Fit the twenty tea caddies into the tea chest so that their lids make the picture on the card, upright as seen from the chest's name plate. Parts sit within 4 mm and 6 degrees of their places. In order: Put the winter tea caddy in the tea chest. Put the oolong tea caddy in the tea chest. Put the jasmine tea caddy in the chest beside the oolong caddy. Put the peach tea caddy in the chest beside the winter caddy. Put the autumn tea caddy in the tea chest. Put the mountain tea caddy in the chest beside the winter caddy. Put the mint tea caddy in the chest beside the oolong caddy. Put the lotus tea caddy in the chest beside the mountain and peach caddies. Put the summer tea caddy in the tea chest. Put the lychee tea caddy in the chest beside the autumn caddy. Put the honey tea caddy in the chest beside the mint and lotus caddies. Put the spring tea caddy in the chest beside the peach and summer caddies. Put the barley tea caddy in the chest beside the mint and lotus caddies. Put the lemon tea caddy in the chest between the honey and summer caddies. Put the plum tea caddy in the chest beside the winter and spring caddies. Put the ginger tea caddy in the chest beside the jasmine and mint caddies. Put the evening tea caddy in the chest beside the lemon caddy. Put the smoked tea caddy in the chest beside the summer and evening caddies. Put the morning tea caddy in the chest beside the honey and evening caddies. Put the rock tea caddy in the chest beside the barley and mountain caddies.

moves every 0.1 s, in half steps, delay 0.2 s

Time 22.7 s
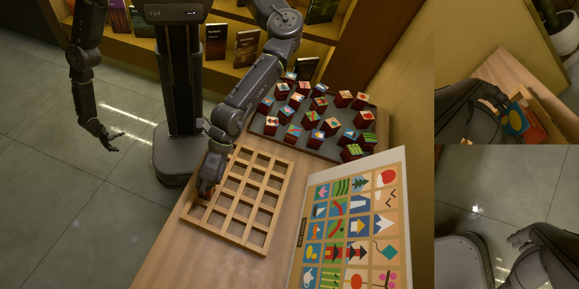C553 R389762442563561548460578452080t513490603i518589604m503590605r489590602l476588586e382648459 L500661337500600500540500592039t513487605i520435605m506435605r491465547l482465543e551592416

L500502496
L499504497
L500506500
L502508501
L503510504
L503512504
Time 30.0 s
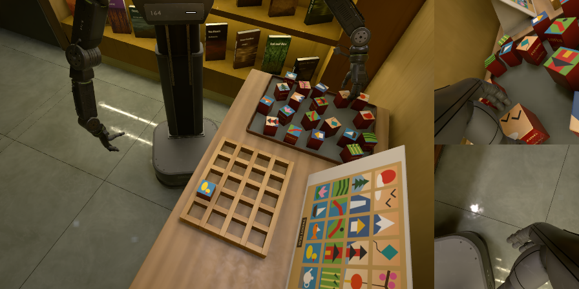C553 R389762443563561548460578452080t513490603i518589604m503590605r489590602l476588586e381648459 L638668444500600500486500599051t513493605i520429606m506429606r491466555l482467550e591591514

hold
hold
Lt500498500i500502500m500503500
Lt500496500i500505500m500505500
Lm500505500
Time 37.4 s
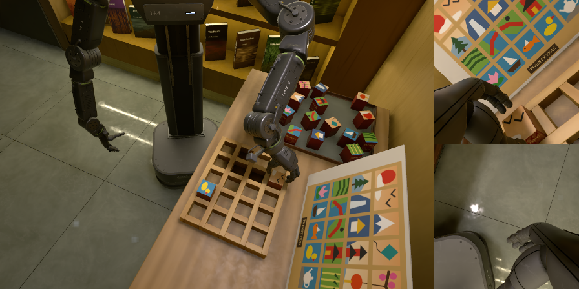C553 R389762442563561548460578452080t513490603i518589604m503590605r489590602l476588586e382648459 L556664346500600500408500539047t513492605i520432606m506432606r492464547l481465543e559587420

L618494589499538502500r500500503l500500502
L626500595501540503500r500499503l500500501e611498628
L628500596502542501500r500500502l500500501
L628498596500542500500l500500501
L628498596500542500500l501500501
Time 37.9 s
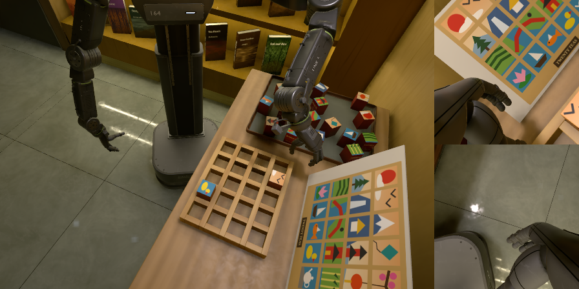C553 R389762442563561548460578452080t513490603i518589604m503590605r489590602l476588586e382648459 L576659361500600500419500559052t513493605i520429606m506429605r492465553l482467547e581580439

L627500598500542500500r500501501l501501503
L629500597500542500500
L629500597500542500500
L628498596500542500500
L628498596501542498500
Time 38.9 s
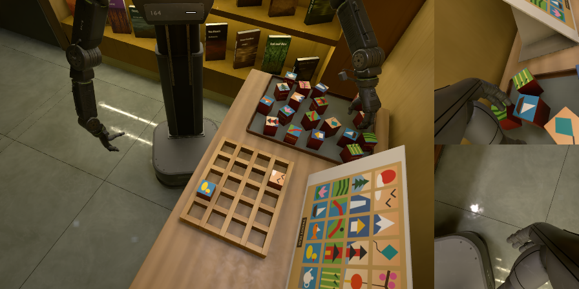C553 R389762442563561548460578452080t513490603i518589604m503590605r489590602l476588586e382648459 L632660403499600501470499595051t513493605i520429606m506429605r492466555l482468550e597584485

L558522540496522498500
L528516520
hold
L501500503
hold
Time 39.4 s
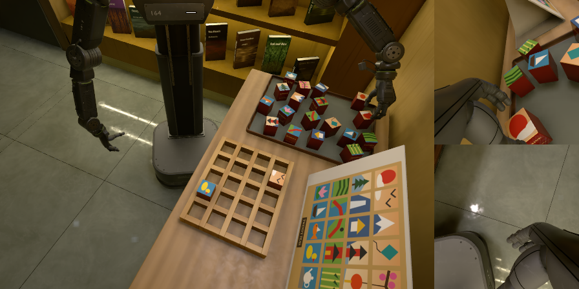C553 R389762442563561548460578452080t513490603i518589604m503590605r489590602l476588586e382648459 L650664416499600500491500600051t513493605i520429606m506429605r492466555l482468550e596588477

hold
L497506501
L495516502501498498500e498512504
L495526502
L495532502
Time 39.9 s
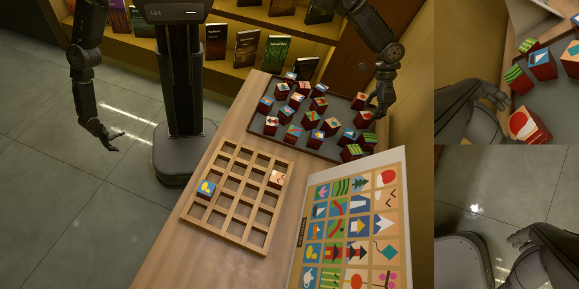C553 R389762442563561548460578452080t513490603i518589604m503590605r489590602l476588586e382648459 L651664416500600500491500600051t513493605i520429606m506429605r492466555l482468550e596589477

L497524501498500499500
hold
hold
hold
hold
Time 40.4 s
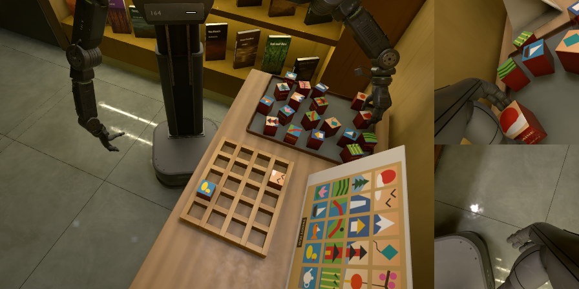C553 R389762442563561548460578452080t513490603i518589604m503590605r489590602l476588586e382648459 L650670416500600500490500599051t513493605i520429606m506429605r492466555l482468550e595592475

hold
L497496501
L496496500
hold
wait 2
Lt500497500i500502500m500503500
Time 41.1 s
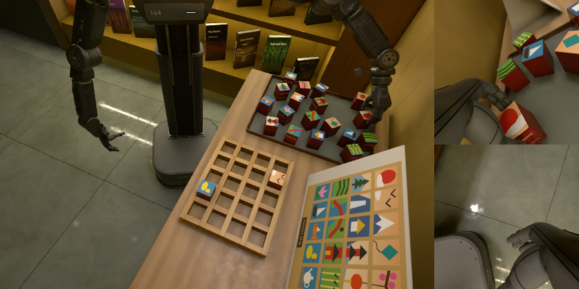C553 R389762442563561548460578452080t513490603i518589604m503590605r489590602l476588586e382648459 L650670416500600500490500600051t513493605i520429606m506429605r492466555l482468550e595592476

Lt500495500i500504500m500505500
Lt500495500i500505500m500505500
Lt500495500i500505500m500505500
Lt500496500i500505500m500504500
L496494503i500502499m500502499e501504510
L498474504t500489498i499504499m500505498r500499498l500499498
L498450504t501482497i499507499m500507498r500500497l501500498
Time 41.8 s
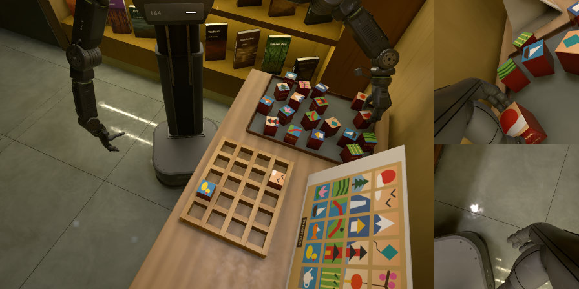C553 R389762442563561548460578452080t513490603i518589604m503590605r489590602l476588586e382648459 L650670416500600500490500600042t513488605i520434606m506434606r492466555l482468550e596592476

L496418500t501482496m499508498l501500498
L487402495500496500500t501481497i499510499m499510498r500500498l501500498
L467412485499490502500r500500498l500500498
L444436470499482502500r500500498l500500498
L414466449502472501500r500500498l500500498
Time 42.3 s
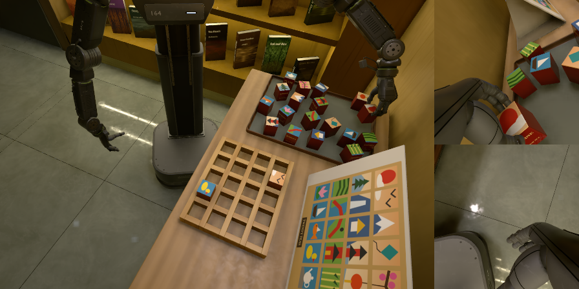C553 R389762443563561548460578452080t513490603i518589604m503590605r489590602l476588586e381648459 L650659416500600500490500599039t513486604i520434605m505435605r492466552l483467548e597587483

L388484433500462500500
L370492421500456500500t501481496r499500498l500500498
L363494417497454501500
L361494416497454501500
L363496417497454501500r500499499l500499499
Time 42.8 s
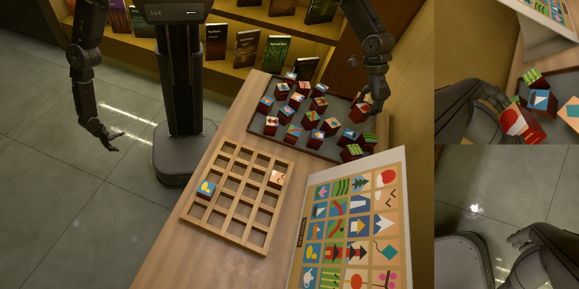C553 R389762442563561548460578452080t513490603i518589604m503590605r489590602l476588586e382648459 L631651405500600501468499595039t513487605i520435605m505435605r492466550l483467545e597582491

L364496415498452499500
L364498415498452499500
L363498417498452499500e479522379
L363498417498452499500e466518366
L363498417500452500500t501482497m500509498r500499499l500499499e451514355
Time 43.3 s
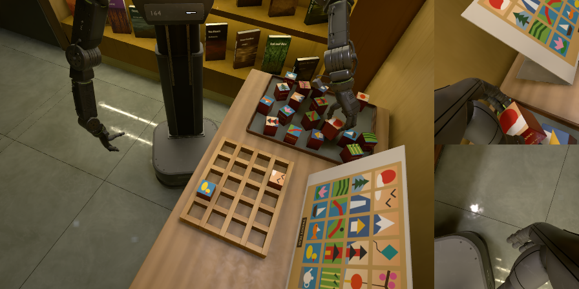C553 R389762442563561548460578452080t513490603i518589604m503590605r489590602l476588586e382648459 L601650386500600501438499578039t512487605i520435605m505435605r492466548l482466543e596586477

L364502420500454500500e437504352
L375520428500458500500e423494356
L393538438498464499500e415486368
L423550454498474499500e424490397
L450550471500482500500e439496428
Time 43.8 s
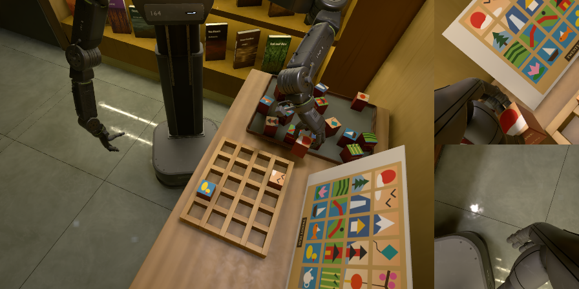C553 R389762442563561548460578452080t513490603i518589604m503590605r489590602l476588586e381648459 L572652367499600500415499552039t512487605i520435605m505435605r492465547l482465543e585589446

L475534487
hold
hold
hold
hold
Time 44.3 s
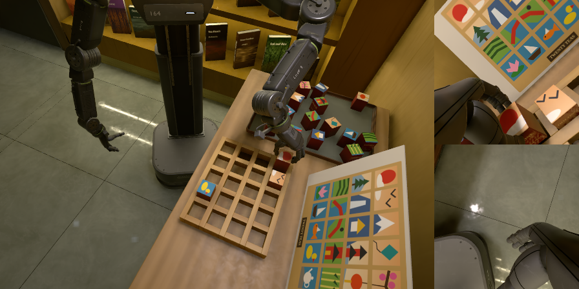C553 R389762442563561548460578452080t513490603i518589604m503590605r489590602l476588586e381648459 L561661360500600500408500540039t512487605i520435605m505435605r492465547l482465542e574588431

L499498502
hold
L501498503
L501500503498498499500
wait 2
L502498501500500500500
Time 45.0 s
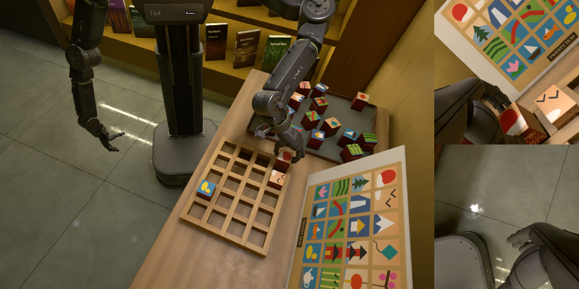C553 R389762442563561548460578452080t513490603i518589604m503590605r489590602l476588586e381648459 L561661360500600500408500540039t512487605i520435605m505435605r492465547l482465542e574588431

hold
hold
L500500500500502500500e496494495
L500502500e496490495
L500504500e493488492
L501506503e493492492
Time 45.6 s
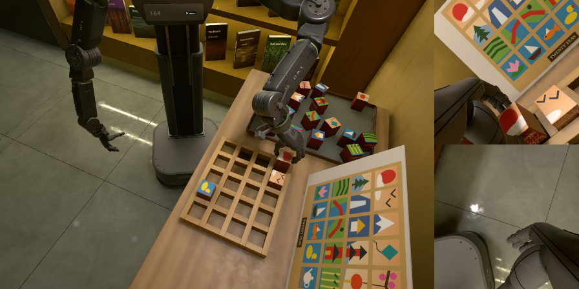C553 R389762442563561548460578452080t513490603i518589604m503590605r489590602l476588586e382648459 L561661360500600500408500540039t512487605i520435605m505435605r492465547l482465542e574587431

L501510503e491494491
L501510503e491494491
L499512502e490498490
L499512502e492496493
L501512503
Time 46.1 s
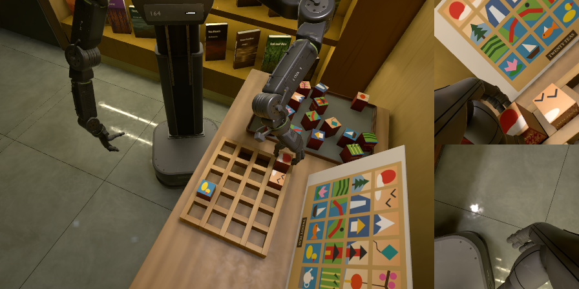C553 R389762442563561548460578452080t513490603i518589604m503590605r489590602l476588586e381648459 L561663360500600500408500540039t512487605i520435605m505435605r492465547l482465542e573586430

L501512503
L500512504
L498512504
L499512502
L499512502t501483497i500508499m500508498r500499500
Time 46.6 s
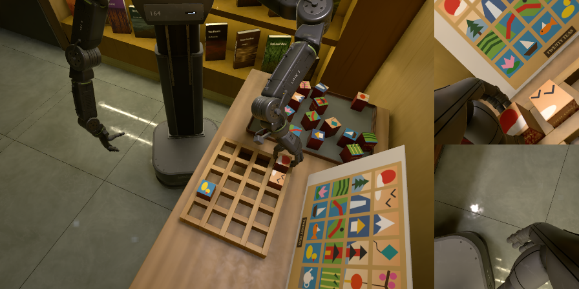C553 R389762442563561548460578452080t513490603i518589604m503590605r489590602l476588586e382648459 L561666360500600500408500540039t512487605i520435605m505435605r492465547l482465542e571586429

L501512503
L501512503
L501508503
hold
hold
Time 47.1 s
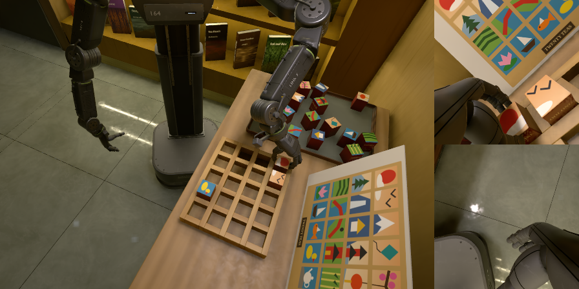C553 R389762442563561548460578452080t513490603i518589604m503590605r489590602l476588586e382648459 L561669360500600500408500540039t512487605i520435605m505435605r492464547l482465542e571588428

Lt500490498i499505499m500505499
L501500503t500499500i500501500m500501500
L501498503t500501500i500499500m500499500
L501494503t500501500i500498500m500498500
L499478502t500502500i500498500m500498500
L502460505t500502500i500497500m500498500
L509444516500504500500t500505500i500496500m500496500r500501502l500501502
L523442533500512500500t500503500r500501503
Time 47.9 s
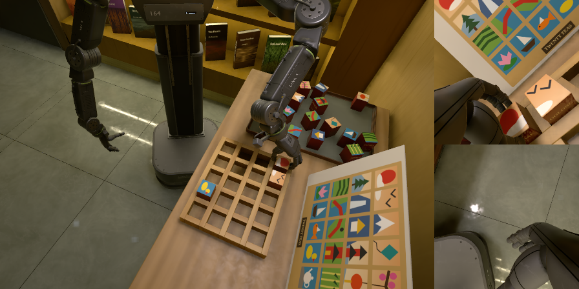C553 R389762442563561548460578452080t513490603i518589604m503590605r489590602l476588586e382648459 L561669360500600500408500540044t512489605i520433605m505433605r492464547l482465542e571587429

L544458562500522500500r500503504l500501505e565464569
L564478592500532500500r500501505l500501503e582472601
L578494617500540500500e589484634
L584500630502544501500r500499503l501500501e589504664
L586500635502546501500r500500502l501500501e575516686
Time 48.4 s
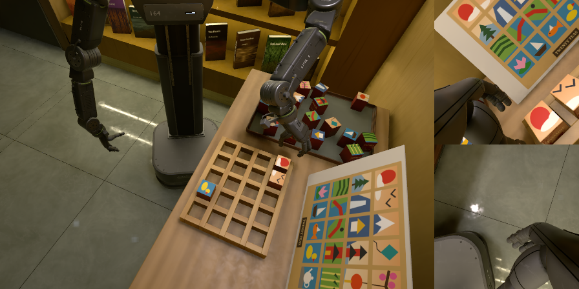C553 R389762442563561548460578452080t513490603i518589604m503590605r489590602l476588586e382648459 L567659369500600500414501550051t512493605i520429605m506429605r492467552l482467547e582580440

L588500636502548501500
L589500634500548500500l500500501
L589500634500548500500l500500501
L589500634500546500500l500500502
L587500633500546500500
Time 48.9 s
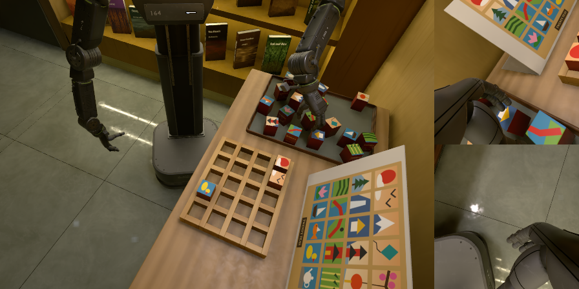C553 R389762443563561548460578452080t513490603i518589604m503590605r489590602l476588586e382648459 L586659398500600500436500577051t512493605i520429605m506429605r492466555l482467548e597583480

L584506627500544500500e464498638
L577512614500540500500e467482598
L560522587499530497500
L541526559499522497500
L521522529
